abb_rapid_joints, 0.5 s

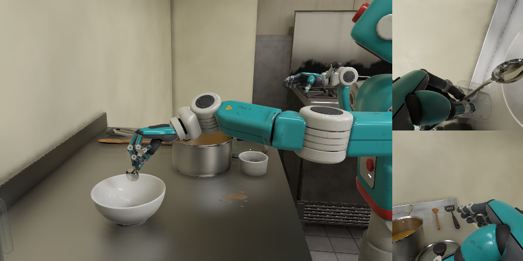R joints -8 31 88 143 -85 86 -126, 209 -289 205, 67 61 -41, 73 -62 28, 63, tips 10 -8 81, 14 69 82, 3 70 83, -8 70 80, -19 69 68. L joints 98 25 -91 52 32 -55 44, 570 206 147, 39 44 -81, -90 -1 -44, 0, tips 11 -25 84, 13 -33 81, 4 -22 60, -7 -27 71, -12 -22 41. Torso joints 356. Camera 396 754 396, 11 -94 -31, -99 -11 0
T_ROB_R: MoveAbsJ [-7.9,31.5,87.7,143.1,-84.8,85.9,-125.8], vmax, fine, tool0;
T_ROB_R: g_MoveTo 63.4;
T_ROB_R: Set_thumb [9.8,-7.6,81.3];
T_ROB_R: Set_index [13.9,69.4,82.1];
T_ROB_R: Set_middle [2.6,69.8,82.7];
T_ROB_R: Set_ring [-8.3,70.1,80.3];
T_ROB_R: Set_little [-18.6,68.6,67.6];
T_ROB_L: MoveAbsJ [98.3,25.3,-90.8,52.3,32.1,-54.6,44.3], vmax, fine, tool0;
T_ROB_L: g_MoveTo 0.0;
T_ROB_L: Set_thumb [11.1,-24.9,83.6];
T_ROB_L: Set_index [12.7,-32.6,80.9];
T_ROB_L: Set_middle [4.0,-22.4,60.4];
T_ROB_L: Set_ring [-6.9,-26.8,70.5];
T_ROB_L: Set_little [-12.0,-22.1,41.1];
Set_torso [356.3];

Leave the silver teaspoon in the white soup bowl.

T_ROB_L: MoveAbsJ [91.2,22.1,-92.4,46.0,26.0,-47.6,46.9], vmax, fine, tool0;
T_ROB_L: Set_thumb [8.9,-33.8,80.7];
T_ROB_L: Set_index [12.9,-26.6,78.0];
T_ROB_L: Set_middle [3.1,-25.1,64.5];
T_ROB_L: Set_ring [-6.9,-25.1,68.9];
T_ROB_L: Set_little [-12.0,-22.2,41.1];
